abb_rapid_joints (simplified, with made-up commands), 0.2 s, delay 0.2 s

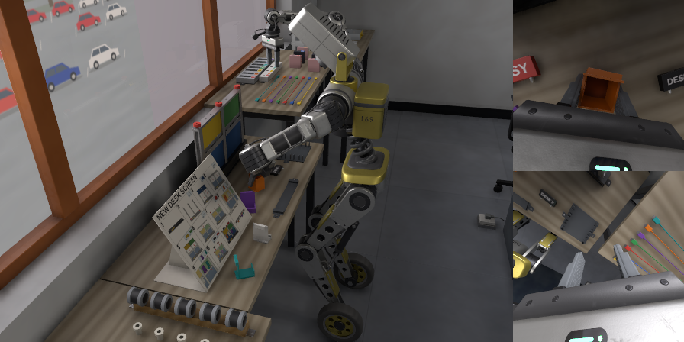R joints 148 49 -130 92 -56 98 160, 419 -300 423, 0 0 -100, 79 -62 0, 51. L joints 69 46 -107 122 -144 59 -117, 373 112 35, 35 -21 -91, -50 -86 0, 47. Torso joints 377. Base. Camera -246 1697 1055, 31 -81 -50, -94 -34 -4
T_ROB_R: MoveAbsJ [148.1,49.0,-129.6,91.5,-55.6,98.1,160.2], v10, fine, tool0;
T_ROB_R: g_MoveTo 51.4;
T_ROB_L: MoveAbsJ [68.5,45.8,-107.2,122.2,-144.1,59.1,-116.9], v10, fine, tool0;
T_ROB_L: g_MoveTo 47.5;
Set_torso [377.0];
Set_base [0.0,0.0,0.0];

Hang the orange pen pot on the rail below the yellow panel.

T_ROB_L: MoveAbsJ [72.0,47.3,-105.6,126.0,-139.8,62.0,-117.8], v150, fine, tool0;
T_ROB_L: g_MoveTo 41.5;
